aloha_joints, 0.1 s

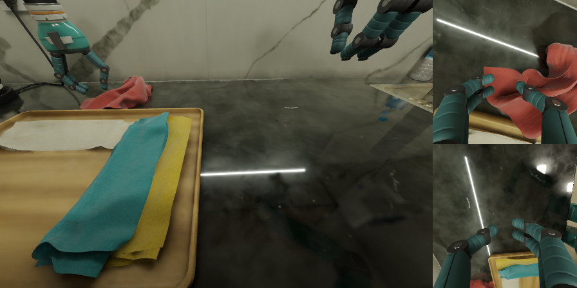R joints 94 64 -75 106 100 -88 -117, 437 -188 1021, 0 0 -100, -100 2 0, 24, tips 0 -21 146, 12 20 146, -12 20 146. L joints 84 47 -82 39 -82 76 -63, 624 365 894, 6 1 -100, 32 -95 1, 36, tips 0 27 145, 12 -26 147, -12 -26 146. Torso joints 488. Base. Head 0 42. Camera 192 0 1052, 74 0 -67, 0 -100 0
[1.458, 0.820, -1.435, 0.676, -1.430, 1.332, -1.100, 0.28, 0.000, 0.027, 0.145, 0.012, -0.026, 0.147, -0.012, -0.026, 0.146, 1.635, 1.120, -1.307, 1.852, 1.746, -1.541, -2.045, 0.19, 0.000, -0.021, 0.146, 0.012, 0.020, 0.146, -0.012, 0.020, 0.146, 0.488, 0.000, 0.000, 0.000, -0.001, 0.734]

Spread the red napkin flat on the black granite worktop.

[1.435, 0.803, -1.433, 0.654, -1.432, 1.303, -1.116, 0.28, 0.000, 0.027, 0.145, 0.012, -0.025, 0.146, -0.012, -0.025, 0.146, 1.634, 1.120, -1.307, 1.851, 1.746, -1.541, -2.046, 0.19, 0.000, -0.022, 0.146, 0.012, 0.020, 0.146, -0.012, 0.020, 0.146, 0.488, 0.000, 0.000, 0.000, 0.000, 0.734]
